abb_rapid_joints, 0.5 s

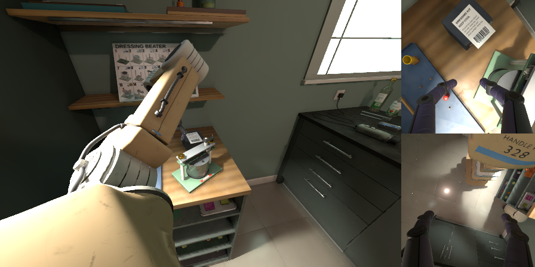R joints 170 19 -118 103 -84 71 68, 256 -202 425, 0 0 -100, 0 100 0, 126, tips 0 -74 146, 0 74 147. L joints 126 30 101 88 60 17 -85, 265 691 163, 18 15 -97, 62 -79 0, 43, tips 0 30 146, 0 -29 147. Torso joints 534. Base. Head 61 31. Camera 62 81 567, 42 75 -52, 87 -49 0
T_ROB_R: MoveAbsJ [169.6,19.0,-118.2,103.5,-84.2,71.1,68.1], vmax, fine, tool0;
T_ROB_R: g_MoveTo 126.1;
T_ROB_R: Set_thumb [0.0,-74.4,146.1];
T_ROB_R: Set_index [0.0,73.7,146.7];
T_ROB_L: MoveAbsJ [125.9,29.6,100.6,88.1,59.9,17.3,-85.3], vmax, fine, tool0;
T_ROB_L: g_MoveTo 43.1;
T_ROB_L: Set_thumb [0.0,30.4,145.7];
T_ROB_L: Set_index [0.0,-29.2,146.6];
Set_torso [534.4];
Set_base [0.0,0.0,0.0];
Set_head [60.7,31.1];

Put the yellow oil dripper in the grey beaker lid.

T_ROB_R: MoveAbsJ [169.6,19.1,-118.3,103.5,-84.2,71.1,67.9], vmax, fine, tool0;
T_ROB_R: Set_index [0.0,73.6,146.8];
T_ROB_L: MoveAbsJ [122.2,50.2,107.8,71.1,44.7,8.8,-70.9], vmax, fine, tool0;
T_ROB_L: g_MoveTo 43.4;
T_ROB_L: Set_thumb [0.0,30.5,145.7];
T_ROB_L: Set_index [0.0,-29.1,146.6];
Set_head [60.8,30.9];
